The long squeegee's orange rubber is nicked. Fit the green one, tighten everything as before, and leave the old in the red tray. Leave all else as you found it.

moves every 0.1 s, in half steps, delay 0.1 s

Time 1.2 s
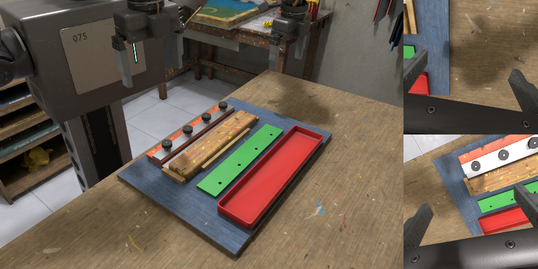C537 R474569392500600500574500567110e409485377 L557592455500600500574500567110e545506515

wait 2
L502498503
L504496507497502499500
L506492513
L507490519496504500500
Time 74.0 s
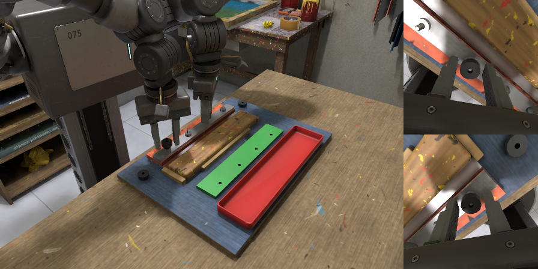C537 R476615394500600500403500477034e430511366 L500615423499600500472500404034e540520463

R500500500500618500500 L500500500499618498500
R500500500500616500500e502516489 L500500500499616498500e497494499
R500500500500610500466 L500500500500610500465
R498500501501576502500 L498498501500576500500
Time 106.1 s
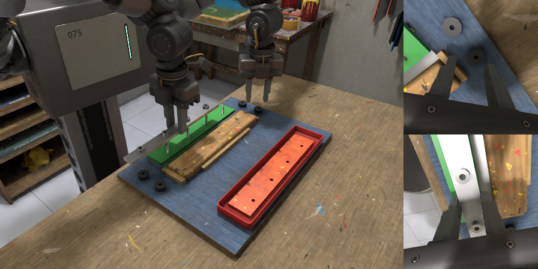C537 R484608403500600500577500437027e435512372 L537615444500600500600500502038e556528499

R542504551
R527512535
R515516519
R507510507
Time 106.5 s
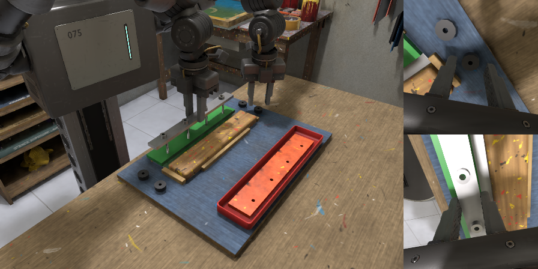C537 R493610415500600500577500437027e444514383 L538617444500600500600500505038e556530500

R503504501
R500500500
hold
hold
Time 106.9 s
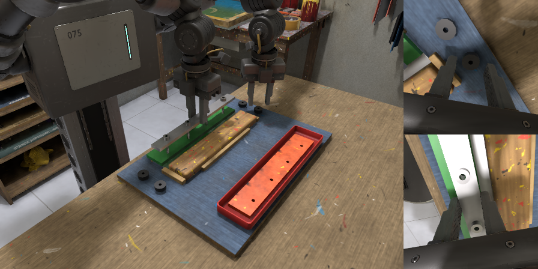C537 R494611416500600500577500437027e445516384 L538617444500600500600500505038e556530500

L500500500
R498500501
R498502501
R498506501
R500510500
R500510500
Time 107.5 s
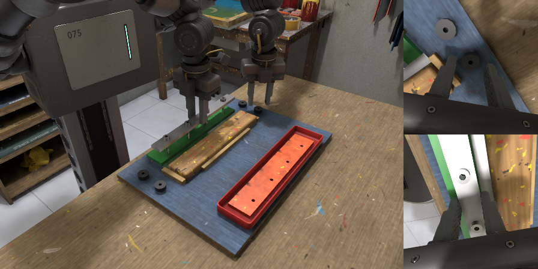C537 R494612416500600500577500437027e446516384 L538617444500600500600500505038e556530500

R500510500
R499510498
R499510498
R500510500
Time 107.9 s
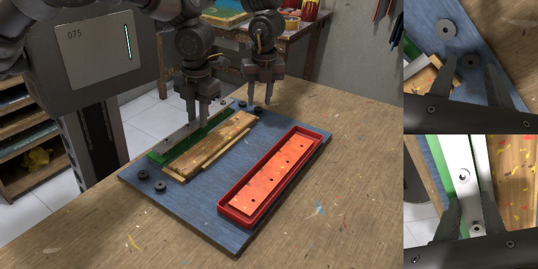C537 R494615416500600500577500437027e447518383 L538617444500600500600500505038e556530500

R498510501
R498510501
R499510498
R499510498
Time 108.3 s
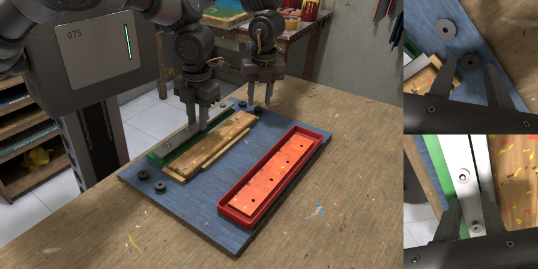C537 R494617416500600500577500437027e447519383 L538617444500600500600500505038e556530500

R500510500
R500510500
R500506500
hold
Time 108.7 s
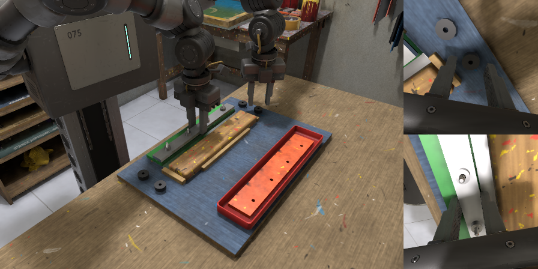C537 R494620416500600500577500437027e448521383 L538617444500600500600500505038e556530500

hold
R498502501500500500510
hold
hold
hold
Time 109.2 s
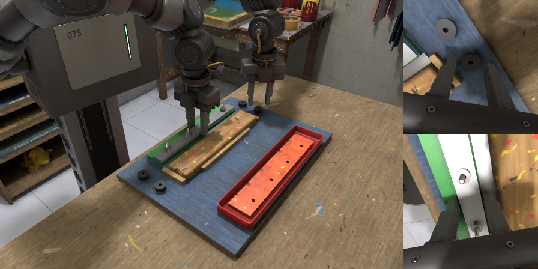C537 R494620416500600500577500437037e448521383 L538617444500600500600500505038e556530500

R500494500
R500486500
R500470500
R500454500
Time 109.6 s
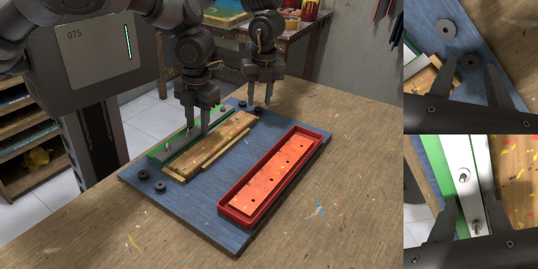C537 R494618416500600500577500437037e448521383 L538617444500600500600500505038e556530500

R499452498
R498466497
R494482483500504500500
R485494462500510500500
